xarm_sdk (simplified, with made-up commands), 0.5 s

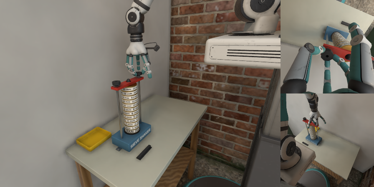R 495 146 350, -1 0 -100, 59 81 -1, 30, tips 0 -23 145, 89 -29 145, 13 19 146, -14 19 146, -89 -29 145. Base. Camera 20 763 543, 56 -74 -37, -81 -59 -4
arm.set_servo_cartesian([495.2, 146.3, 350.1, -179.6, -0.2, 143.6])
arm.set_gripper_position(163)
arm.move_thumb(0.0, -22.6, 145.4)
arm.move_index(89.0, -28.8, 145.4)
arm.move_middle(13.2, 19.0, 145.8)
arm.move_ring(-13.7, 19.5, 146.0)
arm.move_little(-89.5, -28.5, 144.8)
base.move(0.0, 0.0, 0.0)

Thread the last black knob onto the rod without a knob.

arm.set_servo_cartesian([495.4, 146.9, 349.0, -179.6, 0.0, 82.2])
arm.set_gripper_position(82)
arm.move_thumb(0.0, -9.6, 138.4)
arm.move_index(88.7, -28.6, 145.6)
arm.move_middle(4.2, 10.0, 139.8)
arm.move_ring(-6.4, 11.3, 141.7)
arm.move_little(-89.6, -28.5, 144.7)
base.move(-0.1, -0.1, 0.0)
